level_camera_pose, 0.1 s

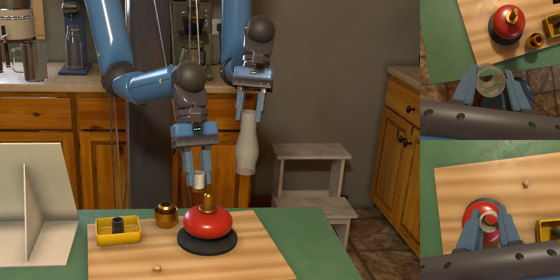R -10 466 1003, 12 90 -41, -95 0 -30, 26. L 107 386 1201, -11 89 -44, -97 0 24, 39. Base. Camera 643, 1 35 94, 100 -3 0
R497617501512590459405500470026 L527597550489589456403500524039 B500500500

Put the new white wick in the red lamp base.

R502618506514590460406499465018 L527596550489589456403500524030
